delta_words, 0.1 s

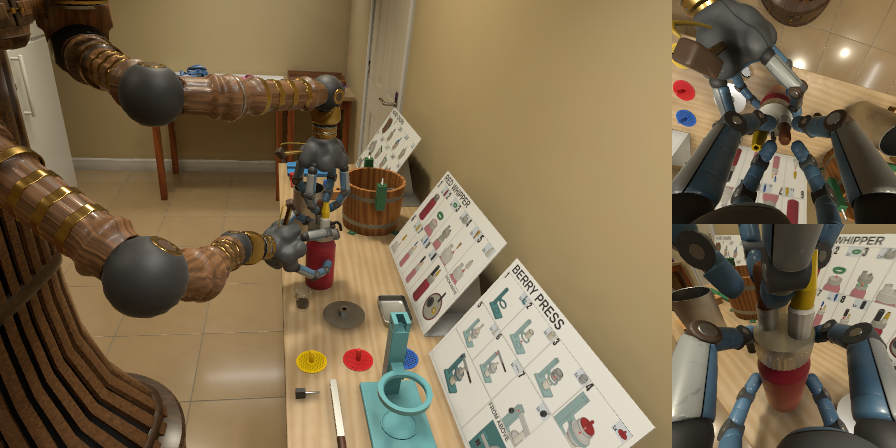R -7 655 1099, 66 32 68, 35 67 -65, 96, tips 0 -59 178, 58 1 178, 5 57 178, -56 -6 178. L -7 544 1122, 0 100 0, -92 0 40, 37, tips 0 28 178, 29 0 179, 0 -28 179, -29 0 179. Base. Camera 783, 3 47 88, 100 -6 0

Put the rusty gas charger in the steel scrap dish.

R down 1 tipaway 0 close 15t502520495i472481490m478473491r525523491 L right 0 close 1t500500500i500500500m500500500r502500500 B500500500
